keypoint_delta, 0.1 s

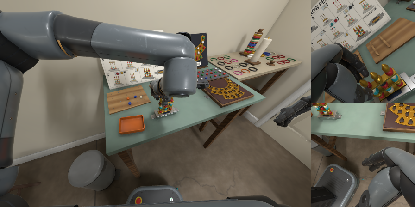R 426 252 150, -44 65 -62, -28 56 78, 96, tips 17 -13 122, 29 106 123, 6 107 125, -18 107 121. L 26 312 320, -4 99 10, 34 11 -93, 22, tips 17 -28 123, 25 -67 125, 6 -66 125, -13 -42 61. Base. Head -2 46. Camera 1266, 0 72 69, 100 0 0

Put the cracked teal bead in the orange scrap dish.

R500500500 L501494500498500504501501496t500500500i500501500m500500500r500501505 B500500500
